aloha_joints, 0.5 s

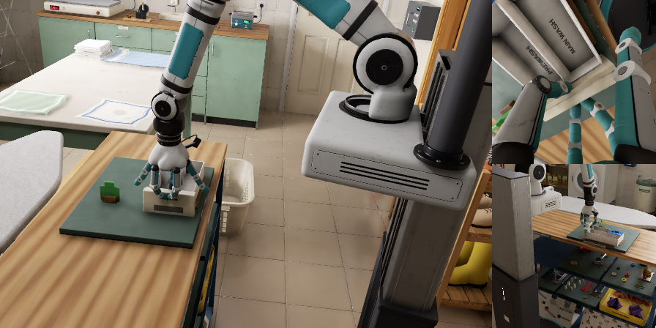R joints 0 51 110 -4 19 -100, 532 -2 966, 0 -2 -100, -23 97 -2, 21, tips 0 -19 146, 95 -31 143, 9 16 145, -8 16 145, -95 -31 143. Torso joints 929. Camera 79 922 1582, 23 -86 -45, -95 -30 9
[-0.005, 0.892, 1.913, -0.062, 0.334, -1.741, 0.13, 0.000, -0.019, 0.146, 0.095, -0.031, 0.143, 0.009, 0.016, 0.145, -0.008, 0.016, 0.145, -0.095, -0.031, 0.143, 0.929]

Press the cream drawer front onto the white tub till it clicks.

[-0.007, 0.900, 1.909, -0.063, 0.330, -1.739, 0.06, 0.000, -0.020, 0.146, 0.096, -0.031, 0.143, 0.010, 0.016, 0.145, -0.009, 0.016, 0.145, -0.096, -0.031, 0.143, 0.930]
